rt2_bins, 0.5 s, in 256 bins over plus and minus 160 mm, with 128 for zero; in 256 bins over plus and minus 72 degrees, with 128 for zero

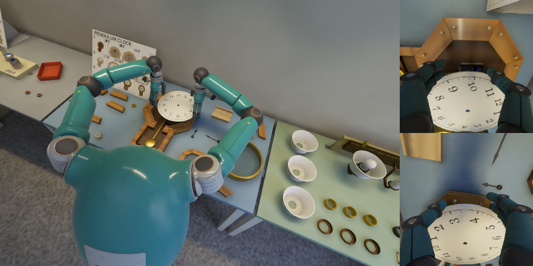R 529 -167 115, -1 0 -100, -100 6 1, 78, tips 0 -46 145, 12 45 147, -12 52 146. L 571 63 115, 1 1 -100, 96 -29 1, 77, tips 0 47 146, 12 -45 147, -12 -49 146. Base. Camera -174 -199 907, 57 1 -82, 11 -99 7

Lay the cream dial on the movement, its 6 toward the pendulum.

0 125 133 126 128 127 123 127 128 128 128 128 128 128 128 128 128 133 131 127 129 128 123 128 128 128 128 128 128 128 128 128 128 128 128 128
